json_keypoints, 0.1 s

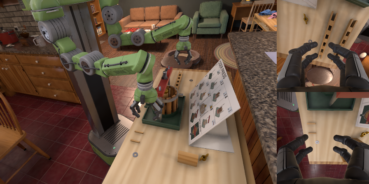R 624 -159 186, 0 -3 -100, 92 38 -1, 66, tips 18 -47 146, 18 35 136, -18 37 139, -18 -38 140. L 508 389 193, 0 0 -100, -81 -58 0, 28, tips 18 22 146, 18 -22 146, -18 -22 146, -18 22 146. Base. Camera 955 -526 668, -58 58 -58, 75 65 -11
{"right": {"points": [623.5, -155.2, 306.1, 584.3, -175.0, 186.4, 663.7, -142.2, 185.8], "thumb": [18.4, -47.0, 146.4], "index": [18.4, 34.8, 136.4], "middle": [-18.4, 36.6, 138.9], "ring": [-18.4, -37.6, 139.7]}, "left": {"points": [508.0, 388.9, 312.9, 488.7, 374.7, 192.9, 527.5, 402.6, 192.9], "thumb": [18.1, 21.8, 146.0], "index": [18.4, -21.9, 146.4], "middle": [-18.4, -21.7, 146.2], "ring": [-18.4, 21.8, 146.5]}, "base": [0.0, 0.0, 0.000]}

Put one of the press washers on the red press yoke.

{"right": {"points": [626.4, -212.8, 267.1, 595.3, -231.4, 147.4, 660.1, -202.6, 147.1], "thumb": [18.4, -38.0, 138.8], "index": [18.4, 28.3, 130.8], "middle": [-18.4, 26.7, 130.4], "ring": [-18.4, -27.0, 130.1]}, "left": {"points": [508.0, 388.7, 312.7, 488.7, 374.5, 192.8, 527.5, 402.4, 192.7], "thumb": [18.5, 21.5, 146.0], "index": [18.4, -21.8, 146.4], "middle": [-18.4, -21.8, 146.1], "ring": [-18.4, 22.5, 146.4]}, "base": [-0.1, 0.0, 0.000]}
